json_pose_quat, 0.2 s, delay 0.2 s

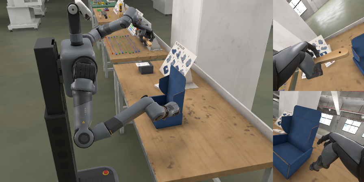R 509 -222 146, 27 49 -83, 88 23 42, 52, tips 17 -1 124, 28 93 125, 6 44 75, -13 40 67. L 506 247 416, 3 1 -100, -97 -26 -3, 8, tips 16 -28 108, 25 -60 110, 6 -45 64, -14 -43 56. Base. Camera 43 -1319 907, 21 86 -46, 97 -24 -1
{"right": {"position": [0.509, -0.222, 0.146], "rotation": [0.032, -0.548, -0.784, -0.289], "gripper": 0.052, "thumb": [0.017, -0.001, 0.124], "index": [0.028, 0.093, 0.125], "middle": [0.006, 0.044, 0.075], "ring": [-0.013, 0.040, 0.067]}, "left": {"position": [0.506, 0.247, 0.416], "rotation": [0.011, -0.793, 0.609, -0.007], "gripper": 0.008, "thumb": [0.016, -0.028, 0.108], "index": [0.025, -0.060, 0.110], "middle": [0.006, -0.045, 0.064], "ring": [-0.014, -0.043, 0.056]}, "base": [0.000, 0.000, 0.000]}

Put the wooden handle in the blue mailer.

{"right": {"position": [0.509, -0.223, 0.146], "rotation": [0.033, -0.548, -0.784, -0.290], "gripper": 0.053, "index": [0.028, 0.094, 0.125], "middle": [0.006, 0.044, 0.074]}, "left": {"position": [0.501, 0.146, 0.417], "rotation": [0.009, -0.790, 0.612, -0.009], "gripper": 0.000, "thumb": [0.019, -0.037, 0.104], "index": [0.024, -0.049, 0.103], "ring": [-0.013, -0.042, 0.057]}}
